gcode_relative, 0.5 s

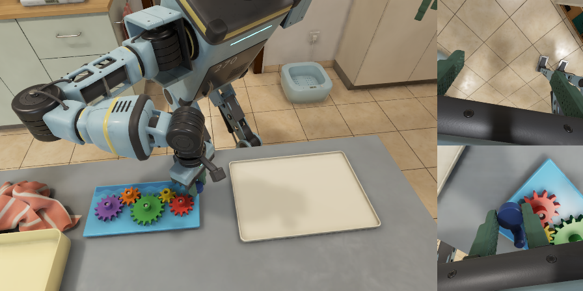R 376 -382 83, 1 2 -100, 31 -95 -1, 30. L 442 562 264, 0 0 -100, 0 -100 0, 110. Base. Camera 711 -571 673, -52 41 -75, 65 76 -3

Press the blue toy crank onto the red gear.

T1 G91 G1 X-16.8 Y-41.4 Z-9.6 A0.0 B0.0 C0.0 S1.3
